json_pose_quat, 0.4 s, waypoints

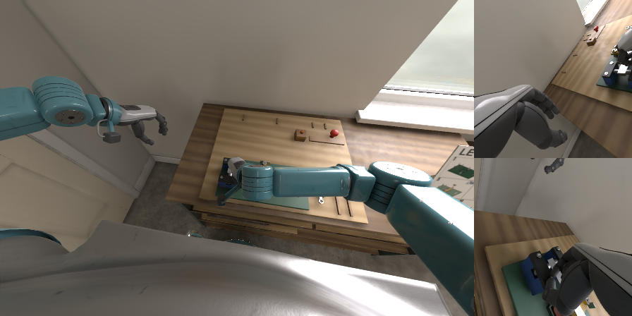R 361 53 76, 0 0 -100, 89 45 0, 0, tips 18 35 107, 19 55 108, 6 44 65. L 411 321 199, 0 0 -100, -94 34 0, 33, tips 15 -23 124, 23 -70 126, 7 -71 126. Base. Camera 130 12 588, 53 9 -84, 17 -99 0
{"right": {"position": [0.361, 0.053, 0.076], "rotation": [0.001, -0.524, -0.852, 0.000], "gripper": 0.000, "thumb": [0.018, 0.035, 0.107], "index": [0.019, 0.055, 0.108], "middle": [0.006, 0.044, 0.065]}, "left": {"position": [0.411, 0.321, 0.199], "rotation": [0.001, -0.575, 0.818, -0.001], "gripper": 0.033, "thumb": [0.015, -0.023, 0.124], "index": [0.023, -0.070, 0.126], "middle": [0.007, -0.071, 0.126]}, "base": [0.000, 0.000, 0.000]}

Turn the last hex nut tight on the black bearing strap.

{"right": {"rotation": [0.001, -0.538, -0.843, 0.000], "thumb": [0.023, 0.059, 0.090], "index": [0.024, 0.034, 0.092], "middle": [0.006, 0.044, 0.064]}, "left": {"thumb": [0.015, -0.022, 0.124]}}
